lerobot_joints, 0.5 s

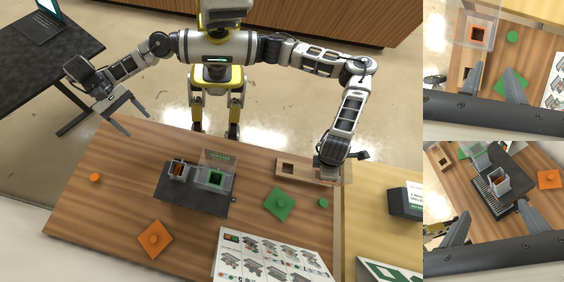R joints 49 60 -3 117 102 -98 -7, 401 -255 378, 41 58 -71, 82 -58 0, 78. L joints 114 55 -114 86 -97 94 -73, 501 410 249, 7 36 -93, 98 -19 0, 35. Torso joints 366. Base. Camera 683 8 933, -38 -2 -92, -5 100 -1
{"right_j1.pos": 48.6, "right_j2.pos": 60.2, "right_j3.pos": -2.7, "right_j4.pos": 117.0, "right_j5.pos": 101.9, "right_j6.pos": -97.9, "right_j7.pos": -7.4, "right_grip.pos": 71, "left_j1.pos": 114.4, "left_j2.pos": 54.6, "left_j3.pos": -113.7, "left_j4.pos": 86.1, "left_j5.pos": -96.5, "left_j6.pos": 94.0, "left_j7.pos": -73.2, "left_grip.pos": 32, "t1.pos": 366.3, "forward.pos": 0.0, "left.pos": 0.0, "turn_left.pos": 0.0}

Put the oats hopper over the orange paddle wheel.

{"right_j1.pos": 48.1, "right_j2.pos": 60.3, "right_j3.pos": -2.5, "right_j4.pos": 117.2, "right_j5.pos": 101.8, "right_j6.pos": -97.7, "right_j7.pos": -7.5, "right_grip.pos": 71, "left_j1.pos": 112.4, "left_j2.pos": 54.8, "left_j3.pos": -120.6, "left_j4.pos": 87.1, "left_j5.pos": -109.5, "left_j6.pos": 89.9, "left_j7.pos": -69.6, "left_grip.pos": 32, "t1.pos": 367.8, "forward.pos": -0.1, "left.pos": 0.0, "turn_left.pos": 0.0}
